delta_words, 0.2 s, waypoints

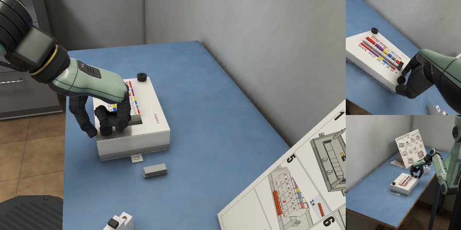R -122 371 436, 0 100 0, 94 0 33, 20, tips 20 29 148, 20 84 150, 8 52 90, -13 48 80. Base. Camera 451, 2 61 79, 100 -3 0

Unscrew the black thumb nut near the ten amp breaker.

R right 0 tipaway 0 close 1t500501500i500499500m500500500r500500500 B500500500
